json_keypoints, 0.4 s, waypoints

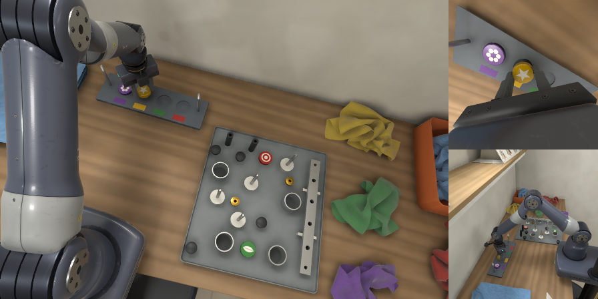R 579 94 50, 0 0 -100, 73 -68 0, 42. Base. Camera 140 -228 812, 39 1 -92, 28 -95 11
{"arm": {"points": [579.1, 94.0, 169.5, 556.4, 115.7, 49.6, 601.9, 73.0, 49.5]}, "base": [0.0, 0.0, 0.000]}

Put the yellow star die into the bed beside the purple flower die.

{"arm": {"points": [578.7, 94.0, 161.7, 559.0, 112.9, 41.8, 598.5, 75.9, 41.7]}, "base": [0.1, 0.1, 0.000]}
